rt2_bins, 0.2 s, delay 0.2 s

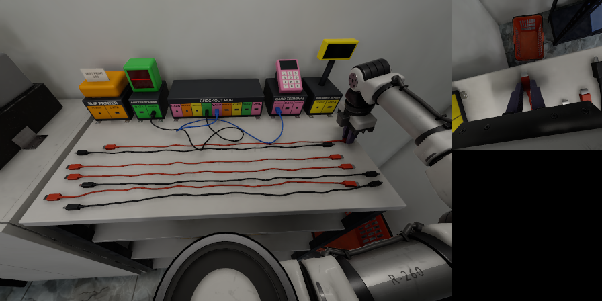R 666 -419 21, 1 -30 -95, -100 -3 0, 16. Base. Head 0 49. Camera 248 0 430, 66 0 -75, 0 -100 0

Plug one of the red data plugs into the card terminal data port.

0 130 138 143 128 128 153 255 128 128 128 128 128
